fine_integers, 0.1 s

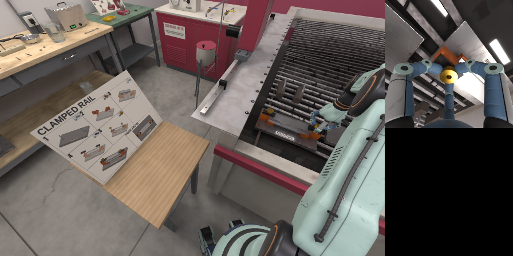R 366 -501 925, 0 0 -100, 46 89 0, 27, tips 0 -22 131, 19 10 132, -18 11 132. Base. Head -12 52. Camera 47 194 1512, 60 -13 -79, -21 -98 0
36594,-50111,92548,7429,30486,29,2669,0,-2173,13138,1903,955,13202,-1784,1109,13173,0,0,0,-2093,9065

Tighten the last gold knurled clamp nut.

36594,-50114,92648,14944,27586,13,1169,0,-1675,12935,981,559,12721,-987,573,12692,-6,-8,-1,-2093,9044
